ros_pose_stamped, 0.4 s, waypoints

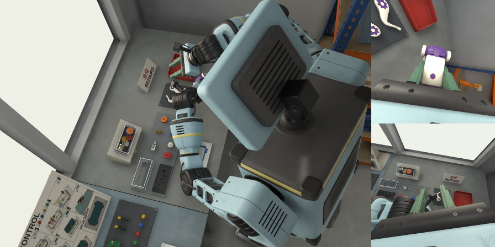R 536 -68 338, 63 31 -71, 61 -76 21, 34. L 483 -167 132, 13 -75 -65, -37 -64 67, 41. Base. Camera -19 451 1397, 33 -30 -89, -81 -57 -10
right_pose: {position: {x: 0.5358, y: -0.0679, z: 0.3376}, orientation: {x: -0.857, y: -0.345, z: -0.381, w: 0.029}}
right_gripper: {position: 0.0339}
left_pose: {position: {x: 0.4827, y: -0.1671, z: 0.1321}, orientation: {x: 0.896, y: -0.145, z: 0.136, w: 0.398}}
left_gripper: {position: 0.0413}
base: {forward: 0.0000, left: 0.0000, turn_left: 0.000}

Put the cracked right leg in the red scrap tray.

right_pose: {position: {x: 0.5231, y: -0.0585, z: 0.3226}, orientation: {x: -0.778, y: -0.492, z: -0.389, w: 0.038}}
left_pose: {position: {x: 0.4901, y: -0.1253, z: 0.1521}, orientation: {x: 0.849, y: 0.190, z: -0.071, w: 0.487}}
left_gripper: {position: 0.0317}
base: {forward: -0.0006, left: 0.0004, turn_left: 0.000}
